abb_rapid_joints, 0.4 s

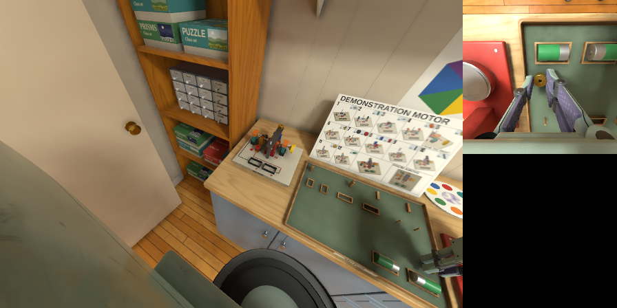R joints 96 89 -85 94 90 -96 -1, 579 -410 38, 0 0 -100, 2 100 0, 23. Torso joints 612. Base. Camera 225 42 563, 59 36 -72, 52 -85 0
MoveAbsJ [96.0,89.4,-84.7,94.1,89.6,-95.5,-1.1], vmax, fine, tool0;
g_MoveTo 23.2;
Set_torso [612.3];
Set_base [0.0,0.0,0.0];

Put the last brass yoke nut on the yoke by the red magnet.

MoveAbsJ [95.0,92.5,-82.3,96.5,93.1,-97.6,-6.3], vmax, fine, tool0;
g_MoveTo 12.8;
